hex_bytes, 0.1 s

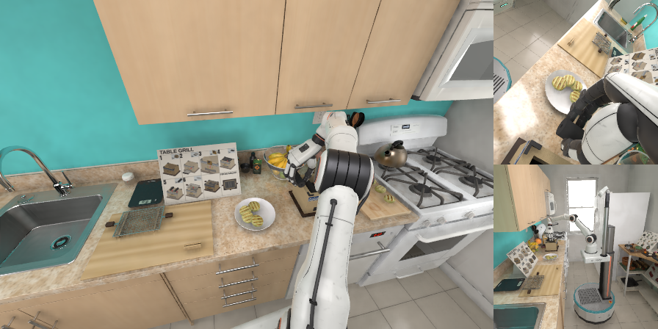R 249 559 656, 10 99 4, -98 11 -18, 28, tips 23 41 176, 34 91 178, 9 90 178, -15 61 79, -31 60 73. Base. Camera 760, 0 58 81, 100 0 0

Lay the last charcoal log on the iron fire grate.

7FD7FC803800800800E6B8008008008008008008008008008008008008008008007D1691800
